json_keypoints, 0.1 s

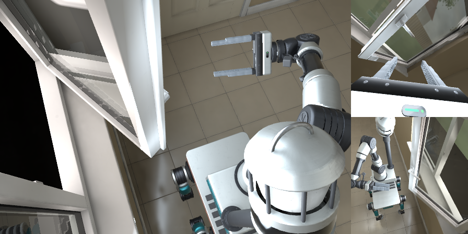R 385 63 1377, 27 95 -15, 72 -10 69, 86. Camera -15 361 2153, 32 -13 -94, -34 -94 2
{"arm": {"points": [352.1, -50.9, 1394.9, 347.1, 68.5, 1341.1, 423.0, 57.7, 1413.6]}}

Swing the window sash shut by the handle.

{"arm": {"points": [363.0, 5.4, 1402.0, 359.5, 124.4, 1348.4, 410.1, 121.9, 1437.6]}}
